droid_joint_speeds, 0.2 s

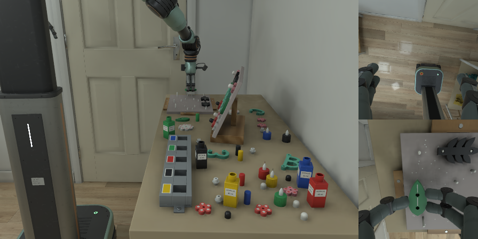R joints -14 49 62 59 -59 157, 277 -615 39, 0 1 -100, -100 3 0, 22, tips 0 -22 129, 12 17 131, -12 18 131. L joints 35 -7 79 -6 -115 91, 579 187 287, 0 0 -100, 0 -100 0, 126, tips 0 75 145, 12 -74 147, -12 -74 147. Torso joints 930. Base. Camera -1229 -492 420, 94 -4 -33, -5 -100 0

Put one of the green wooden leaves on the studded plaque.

[0.12, -0.12, -0.20, -0.08, 0.04, -0.13, 0.94, 0.000, 0.000, 0.000, 0.000, 0.000, 0.000, 0.000, 0.000, 0.000, -0.01, 0.00, 0.02, 0.00, -0.01, 0.00, 0.00, 0.000, 0.000, 0.000, 0.000, 0.000, 0.000, 0.000, 0.000, 0.000, 0.000, 0.000, 0.000, 0.00]
